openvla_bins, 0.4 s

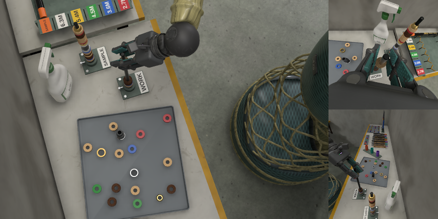R -123 -147 1165, -72 12 68, 8 -97 25, 28. Camera 1371, 2 -24 -97

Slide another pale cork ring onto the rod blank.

126 145 195 128 128 128 1
